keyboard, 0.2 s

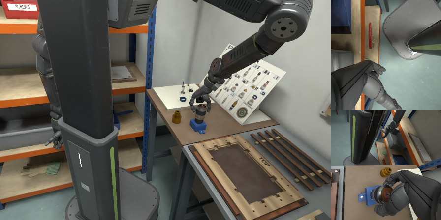R 201 477 750, 27 95 -13, -85 30 43, 50, tips 13 8 104, 20 70 105, 5 71 105, -8 34 55, -18 33 50. L -480 750 744, -36 58 -73, -12 -81 -58, 81, tips 13 10 103, 18 -89 104, 3 -90 105, -11 -90 102, -24 -88 86. Base. Camera 1375, 5 55 83, 100 -9 0

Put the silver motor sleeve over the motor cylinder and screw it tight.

R> s1 q25
